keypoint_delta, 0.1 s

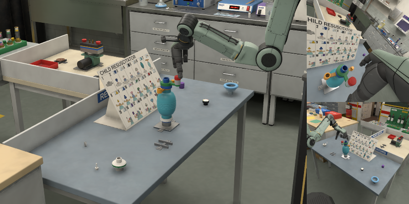R 93 705 2026, 0 100 0, -12 0 99, 82, tips 20 -13 148, 20 125 148, 8 52 91, -13 49 79. Base. Camera 994, -1 39 92, 100 2 0

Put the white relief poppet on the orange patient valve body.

R497499497500499495498499503t500500500i500497501m500501499r500500500
